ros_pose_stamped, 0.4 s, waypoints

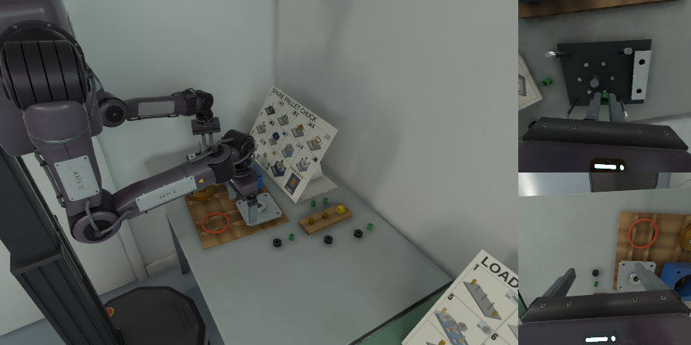R 407 -177 926, 0 0 -100, 0 100 0, 110. L 511 328 815, 0 0 -100, -95 31 0, 14. Base. Camera 103 -812 1590, 39 69 -61, 86 -51 -2
right_pose: {position: {x: 0.4066, y: -0.1765, z: 0.9258}, orientation: {x: 0.000, y: -1.000, z: 0.000, w: 0.001}}
right_gripper: {position: 0.1100}
left_pose: {position: {x: 0.5108, y: 0.3284, z: 0.8152}, orientation: {x: 0.587, y: -0.810, z: -0.001, w: 0.001}}
left_gripper: {position: 0.0144}
base: {forward: 0.0000, left: 0.0000, turn_left: 0.000}

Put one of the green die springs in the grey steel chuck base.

right_pose: {position: {x: 0.4068, y: -0.1765, z: 0.9258}, orientation: {x: 0.000, y: -1.000, z: 0.000, w: 0.000}}
left_pose: {position: {x: 0.5117, y: 0.3281, z: 0.8058}, orientation: {x: 0.586, y: -0.810, z: 0.000, w: -0.001}}
left_gripper: {position: 0.0000}
